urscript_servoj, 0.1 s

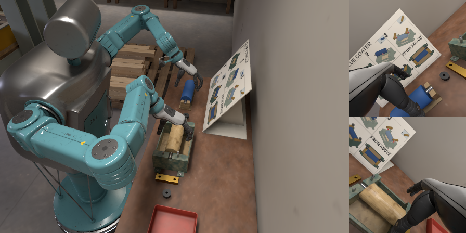R joints 117 24 -91 125 65 -94 100, 478 -42 137, 0 0 -100, 100 0 0, 94, tips 15 -8 124, 23 101 126, 7 101 125. L joints 141 77 -123 136 64 -67 65, 478 294 114, 0 -1 -100, -100 0 0, 92, tips 15 8 124, 23 -97 127, 6 -101 125. Torso joints 167. Base. Camera 581 -613 767, -13 72 -68, 98 19 2
servoj([2.0441, 0.4162, -1.5869, 2.1736, 1.1300, -1.6408, 1.7475]) # right
rq_move(6) # right
set_thumb([0.015, -0.008, 0.124]) # right
set_index([0.023, 0.101, 0.126]) # right
set_middle([0.007, 0.101, 0.125]) # right
servoj([2.4623, 1.3384, -2.1381, 2.3795, 1.1208, -1.1745, 1.1394]) # left
rq_move(12) # left
set_thumb([0.015, 0.008, 0.124]) # left
set_index([0.023, -0.097, 0.127]) # left
set_middle([0.006, -0.101, 0.125]) # left
set_torso([0.167])
set_base([0.000, 0.000, 0.0000])

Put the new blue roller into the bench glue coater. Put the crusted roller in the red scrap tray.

servoj([2.0126, 0.3001, -1.6020, 2.0996, 1.0952, -1.6512, 1.7943]) # right
rq_move(5) # right
set_thumb([0.015, -0.007, 0.125]) # right
servoj([2.4532, 1.4719, -2.1378, 2.3263, 1.1420, -1.1509, 0.9416]) # left
set_thumb([0.015, 0.007, 0.125]) # left
set_index([0.024, -0.101, 0.125]) # left
set_middle([0.006, -0.100, 0.125]) # left
set_base([0.000, 0.000, -0.0001])
